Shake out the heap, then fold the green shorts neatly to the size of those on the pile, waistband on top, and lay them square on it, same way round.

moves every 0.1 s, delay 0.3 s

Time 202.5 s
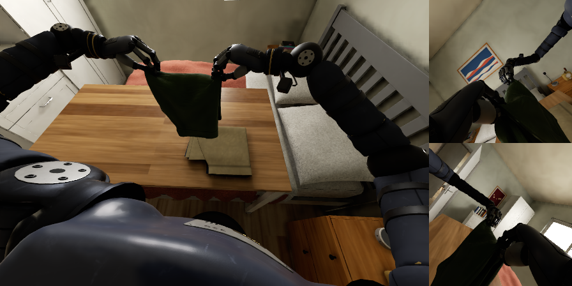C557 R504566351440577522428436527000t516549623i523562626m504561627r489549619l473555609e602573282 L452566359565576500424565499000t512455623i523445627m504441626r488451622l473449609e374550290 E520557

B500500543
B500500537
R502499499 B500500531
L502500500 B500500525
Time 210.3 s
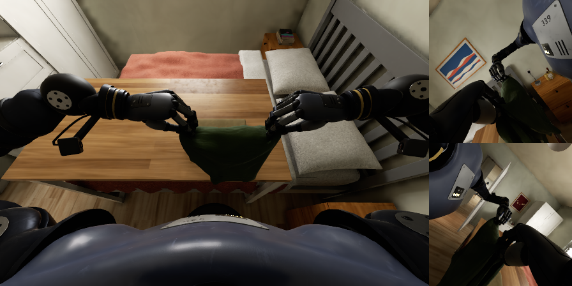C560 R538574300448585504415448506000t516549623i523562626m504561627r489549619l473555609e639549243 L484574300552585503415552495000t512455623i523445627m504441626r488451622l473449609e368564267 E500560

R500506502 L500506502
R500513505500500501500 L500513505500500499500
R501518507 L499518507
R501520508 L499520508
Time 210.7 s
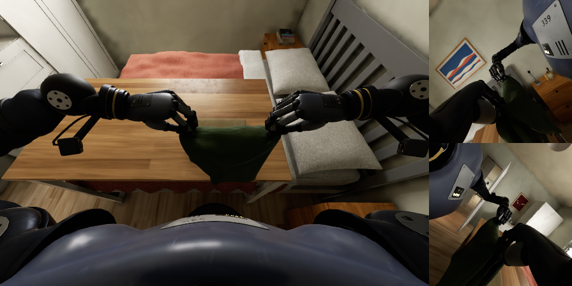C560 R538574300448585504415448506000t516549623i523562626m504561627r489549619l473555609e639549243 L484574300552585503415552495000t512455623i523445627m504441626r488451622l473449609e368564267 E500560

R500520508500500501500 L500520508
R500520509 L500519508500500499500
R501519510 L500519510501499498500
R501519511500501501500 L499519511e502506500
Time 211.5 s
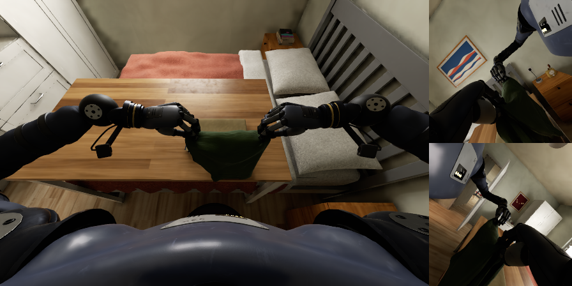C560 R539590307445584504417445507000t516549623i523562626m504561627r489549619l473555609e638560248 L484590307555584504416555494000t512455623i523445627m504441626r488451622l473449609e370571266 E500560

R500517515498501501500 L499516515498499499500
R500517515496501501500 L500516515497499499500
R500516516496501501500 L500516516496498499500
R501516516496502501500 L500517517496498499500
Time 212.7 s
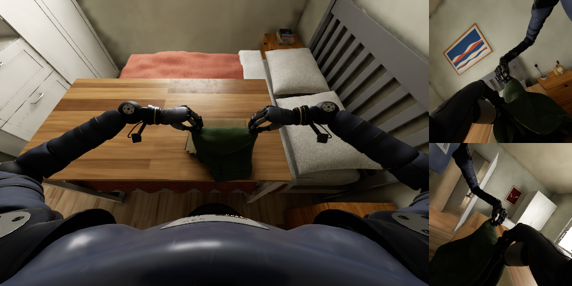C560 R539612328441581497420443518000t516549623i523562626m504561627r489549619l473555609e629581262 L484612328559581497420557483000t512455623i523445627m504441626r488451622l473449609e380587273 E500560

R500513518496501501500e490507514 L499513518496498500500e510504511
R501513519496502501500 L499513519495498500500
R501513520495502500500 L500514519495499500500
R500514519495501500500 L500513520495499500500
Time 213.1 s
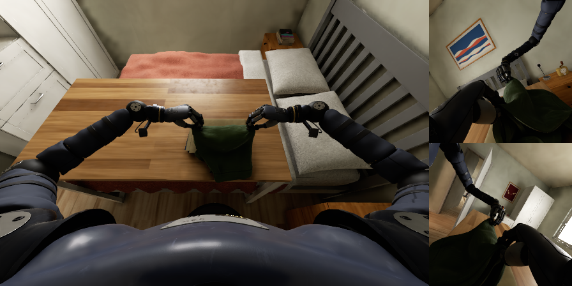C560 R539619335440580493421443524000t516549623i523562626m504561627r489549619l473555609e624586268 L484619336560580493421557477000t512455623i523445627m504441626r488451622l473449609e385591277 E500560

R500513519495501500500 L500512520495499499500
R500512519495501500500 L500512519495498499500
R500511518495502500500 L500512518495498500500
R500510517495502500500 L499511517495499500500
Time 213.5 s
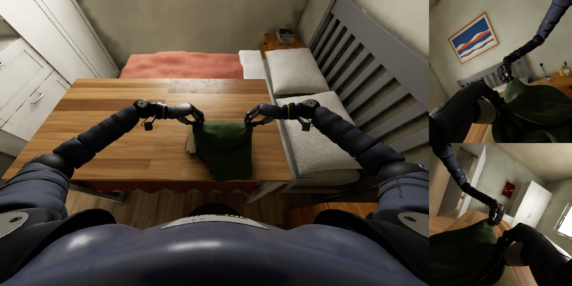C560 R539625344439579489422444530000t515549623i523562626m504561627r489549619l473555609e619589274 L484625344560579488422555472000t512455623i523445627m504441626r488451622l473449609e390593282 E500560

R501509515496501500500 L500509515496499500500
R501508512496501500500 L500507512496498500500
R500504507497501500500 L500504506
L500501502
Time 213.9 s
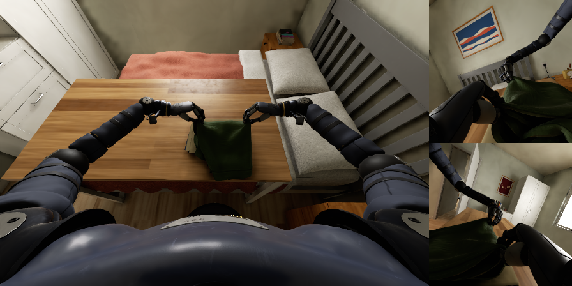C560 R539630352439577484423447536000t515549623i523562626m504561627r489549619l473555609e612592281 L484630352561577483423554466000t512455623i523445627m504441626r488451622l473449609e397596287 E500560

hold
hold
hold
R500503505497500500500 L499502505497500500500
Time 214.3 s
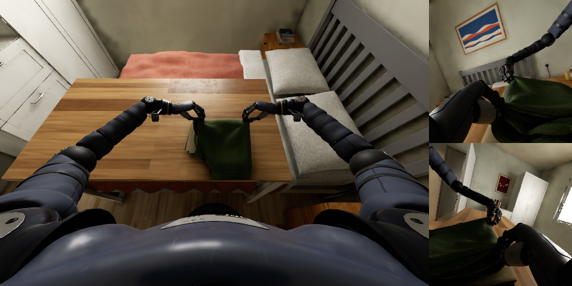C560 R539632355438576481424448539000t515549623i523562626m504561627r489549619l473555609e609593284 L484632355562576481423552462000t512455623i523445627m504441626r488451622l473449609e400597289 E500560

R500505510495501500500 L499505509494499500500
R500507513494501500500 L500507513493499501500
R501508514493501500500 L500508514493499501500e514495515
R500508514493501499500 L500508514493499500500
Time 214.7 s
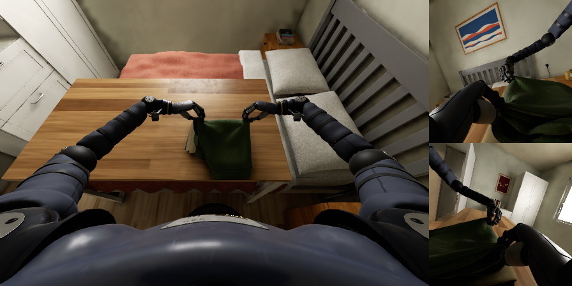C560 R539632356438576480424449539000t515549623i523562626m504561627r489549619l473555609e608593285 L484632356562576480423552462000t512455623i523445627m504441626r488451622l473449609e401596290 E500560

R500508514494501499500 L500509514493499501500
R500508514493500499500 L500509514493500501500
R500509514492500499500 L500509514493500501500
R500509513492501500500 L500509513492499501500
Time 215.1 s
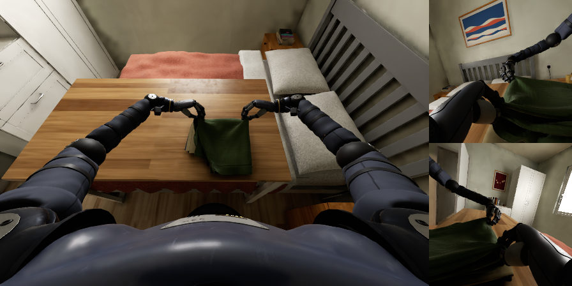C560 R539636361438574473424453546000t515549623i523562626m504561627r489549619l473555609e601593291 L484636361562574472424547455000t512455623i523445627m504441626r488451622l473449609e407595295 E500560

R500507510492501500500 L500507511492499501500
R500503506495500499500
L500500501499500500500
hold
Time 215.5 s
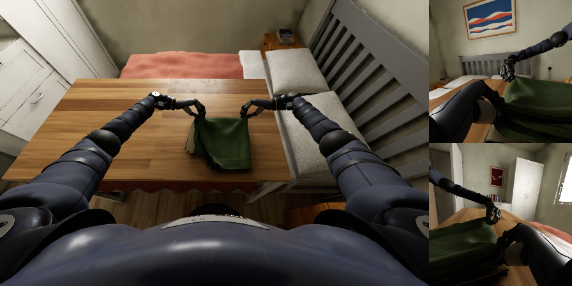C560 R539640367438570465424459551000t515549623i523562626m504561627r489549619l473555609e590592300 L484640367561571464424540450000t512455623i523445627m504441626r488451622l473449609e418594302 E500560

L500500500
hold
hold
hold
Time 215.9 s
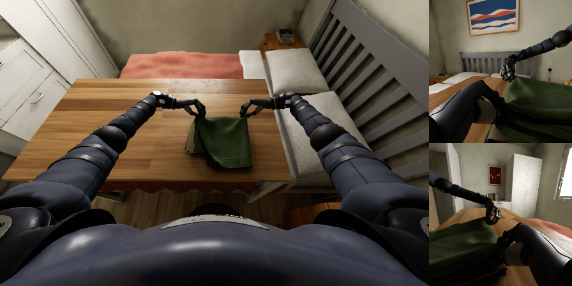C560 R539640368439569462424462553000t515549623i523562626m504561627r489549619l473555609e585590304 L484640368561569462424538448000t512455623i523445627m504441626r488451622l473449609e422593304 E500560

hold
hold
R500501501
hold
hold
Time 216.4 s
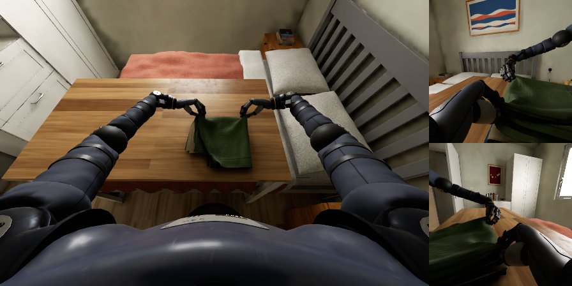C560 R539641368439569462424462553000t515549623i523562626m504561627r489549619l473555609e585590304 L484641368561569462424538448000t512455623i523445627m504441626r488451622l473449609e422593304 E500560

R500499500
hold
hold
hold
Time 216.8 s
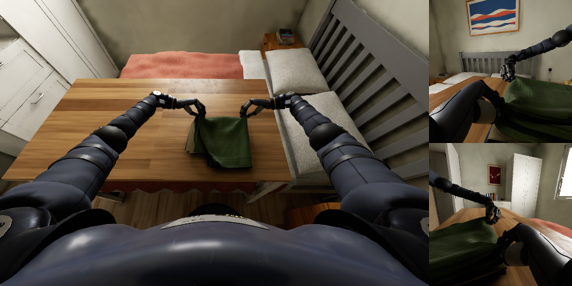C560 R539641368439569462424462553000t515549623i523562626m504561627r489549619l473555609e584590304 L484641368561569462424538448000t512455623i523445627m504441626r488451622l473449609e422593304 E500560

R500500501502501500500 L500500501501500500500
R500501502503501499500 L500500502503499501500
R501501501504501499500 L500501502504499501500
R500500501504501499500 L500501501504499500500
hold
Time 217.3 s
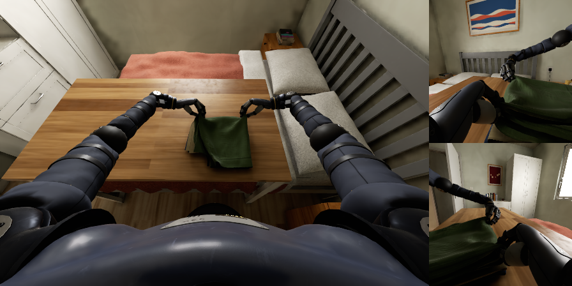C560 R539641369439570463424461553000t515549623i523562626m504561627r489549619l473555609e585590303 L484641369561570462424539448000t512455623i523445627m504441626r488451622l473449609e422593304 E500560

hold
R500500501
hold
hold
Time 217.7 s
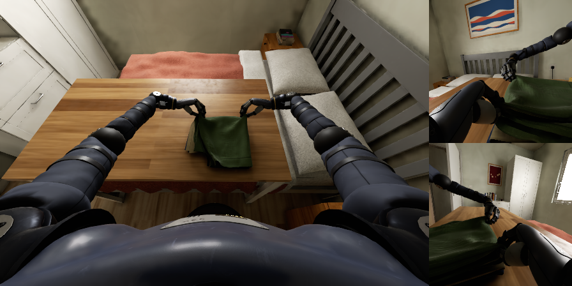C560 R539641369439572467425460552000t515549623i523562626m504561627r489549619l473555609e588591302 L484641369561572467424541449000t512455623i523445627m504441626r488451622l473449609e420594303 E500560

hold
R500500500500500501500t504528483i497480492m501487494r499502501l500501500 Lt507468482i497522490m501511495r499498500l499499500
Rt502510494i498490496m500494496r499508502l499506500 Lt505487493i498509495m501503497r499492501l498492500
Rt500487501i498501499m500503498r499513502l499510500 Lt503510500i499494498m500495499r500488500l499488500
Rt500479502i499505500m500506499r500515501l499511500 Lt504518501i500486500m500492500r500484501l501485500
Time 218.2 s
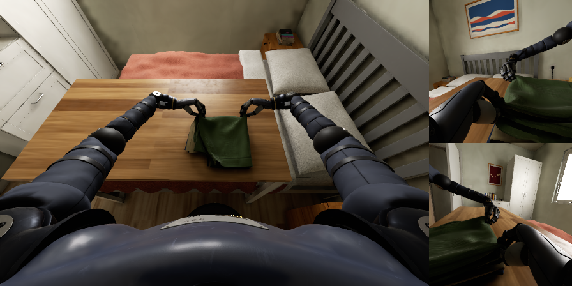C560 R539641369439572467425460552000t515549623i523562626m504561627r489549619l473555609e587591302 L484641369561572467424541449000t512455623i523445627m504441626r488451622l473449609e420594303 E500560

Rt500478502m501507500l500508500 Lt504520502i499488500m500492501r500489500l502492500
Rr500506500l501505500 Lm500496501r500493500l501493500
Rt500496500m500501500 Lt500504500i500499499
Li500501500
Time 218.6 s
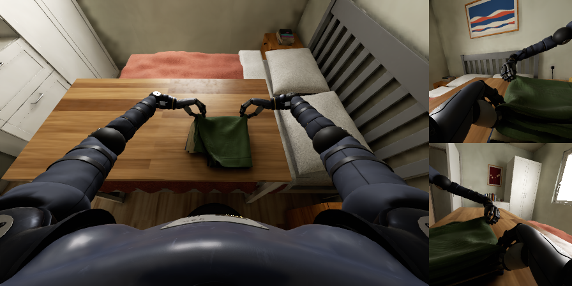C560 R539641369438572467425459552009t515538623i521563625m504563625r487562621l472564609e587591302 L484641369561572467424541449009t514462623i521439625m504437625r487439622l472437610e420594303 E500560

L500500500
Lt500499500
hold
hold
R503500499502500499500 L497499499502500501500
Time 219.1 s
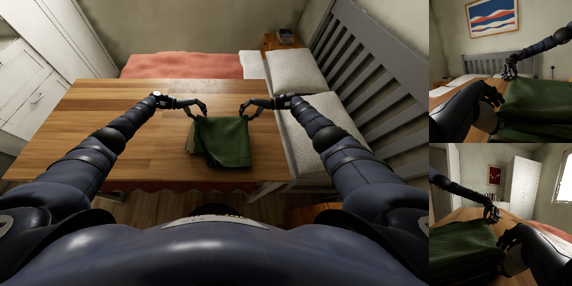C560 R539641369438572467425459552025t515526624i521567626m504567625r488567621l473569609e587591302 L484641369561572467424541449026t515474624i521433626m504433626r487432622l473431610e420594303 E500560

R506499499504501499500 L494499499504499501500
R508499499505501500500 L492500499504499500500
R508499498504500500500 L492500498504499500500
R509499499504501500500e511498495 L491499499505499500500
R509499499505501500500e512498494 L490499499505499501500
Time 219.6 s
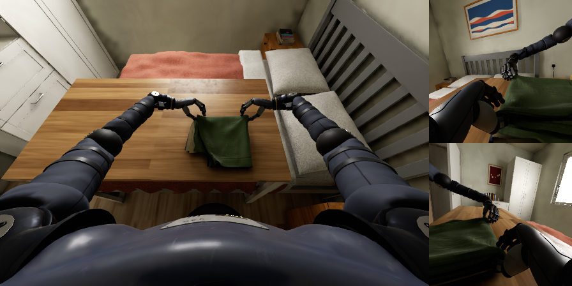C560 R541641369439573470425458551025t515526624i521567626m504567625r488567621l473569609e589591301 L482641369561574470424542450025t515473624i521433626m504433626r487432622l473431610e418594302 E500560

R510499498505501499500 L490499499504500501500
R510499498504500499500 L490500498504500500500
R512499498504500500500 L489500498505499500500
R513499498505501500500 L487499498505499501500
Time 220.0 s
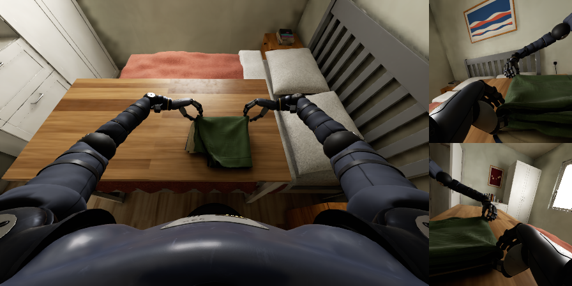C560 R544641369439576476425455549025t515526624i521567626m504567625r488567621l473569609e594591298 L478641369560576476424545452025t515473624i521433626m504433626r487432622l473431610e413595299 E500560

R514496496506500498500 L485495496506500501500
R516493493507499497500 L483493493507501502500e479495490
R519489489507499497500 L481489490507501503500
R520486487507499497500 L480486488507501503500
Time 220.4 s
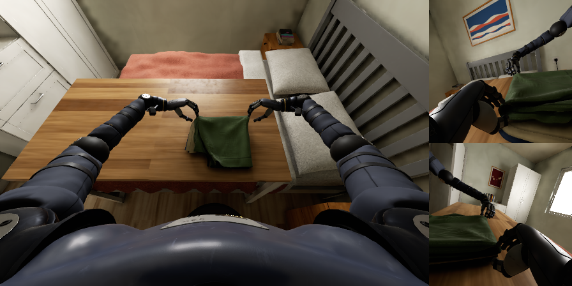C560 R550641368440578482425452546025t515526624i521567626m504567625r488567621l473569609e598592295 L473640369560578482424547455025t515473624i521433626m504433626r487432622l473431610e409595296 E500560

R519485486508499497500 L481485485508502503500
R517485484508499497500 L483485485508502503500
R515484484507499497500 L485485484507501504500
R513485483507499496500 L487484483507500504500
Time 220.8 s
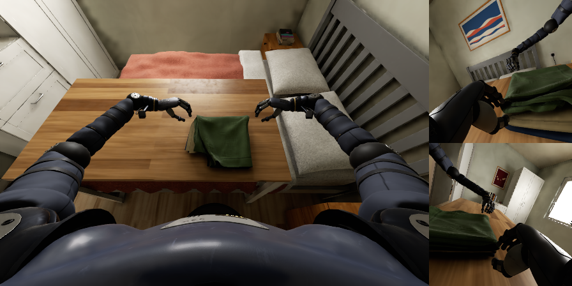C560 R558636364444582490422451539025t515526624i521567626m504567625r488567621l473569609e608590288 L465636364556582490422549462025t515473624i521433626m504433626r487432622l473431610e398593290 E500560

R512484481507499495500e524485477 L488484481506501504500
R510483479506499495500e523483477 L489483480506501504500
R509484479506499496500e520484477 L491484479507501505500
R509485481507499496500 L492485480507501505500
